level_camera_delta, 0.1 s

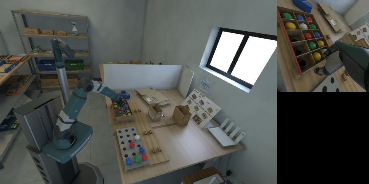R -72 878 1042, -13 98 -12, 68 18 71, 31, tips 15 15 125, 15 78 125, 7 43 74. Base. Camera 1761, 5 51 86, 100 -10 0

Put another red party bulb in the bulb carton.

R528501447499511500501t500500500i500500500m500500499 B500500500
